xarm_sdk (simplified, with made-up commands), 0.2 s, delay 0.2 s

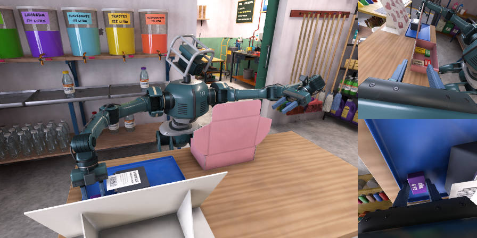R 592 -538 877, 25 4 -97, -9 100 2, 43. L 505 272 1097, 3 -87 -49, -100 -3 -1, 50. Base. Camera 1210 -424 1429, -87 27 -40, 30 95 0
right.set_servo_cartesian([592.1, -537.5, 876.8, 179.1, 14.8, -175.1])
right.set_gripper_position(332)
left.set_servo_cartesian([505.3, 271.7, 1096.7, -179.2, -60.6, -88.8])
left.set_gripper_position(386)
base.move(0.0, 0.0, 0.0)

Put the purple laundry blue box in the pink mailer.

right.set_servo_cartesian([592.4, -537.1, 876.6, 179.5, 15.1, -174.9])
right.set_gripper_position(309)
left.set_servo_cartesian([505.2, 271.9, 1096.7, -179.2, -60.6, -88.8])
base.move(0.2, 0.0, 0.0)
